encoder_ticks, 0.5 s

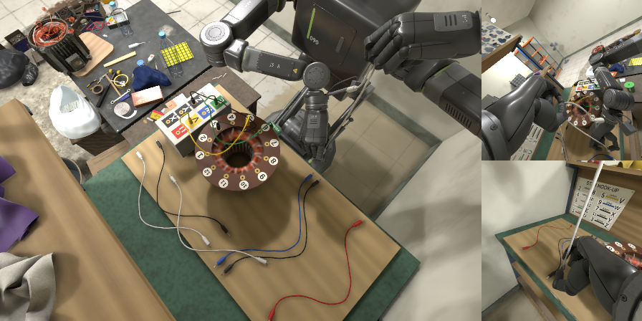R joints 88 -2 -88 113 36 -71 104, 325 240 161, -5 49 -87, 89 41 18, 13, tips 17 27 106, 17 67 108, 6 43 74, -10 40 66, -22 39 59. L joints 121 68 -53 112 125 -83 9, 307 211 483, 20 -28 -94, -54 77 -34, 0, tips 19 -40 107, 20 -51 108, 6 -45 63, -10 -43 56, -22 -42 51. Torso joints 262. Base. Camera 687 294 832, -23 -29 -93, -74 67 -2
3048,2031,1044,3337,2456,1243,3233,13,17,27,106,17,67,108,6,43,74,-10,40,66,-22,39,59,3426,2827,1449,3317,3467,1104,2153,0,19,-40,107,20,-51,108,6,-45,63,-10,-43,56,-22,-42,51,262,0,0,2048

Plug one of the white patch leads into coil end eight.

3047,2033,1043,3346,2454,1238,3237,12,17,27,106,17,66,108,6,44,74,-10,41,65,-21,40,59,3426,2827,1449,3316,3467,1103,2153,1,20,-57,95,22,-35,96,6,-45,63,-10,-43,56,-22,-42,51,262,0,0,2048
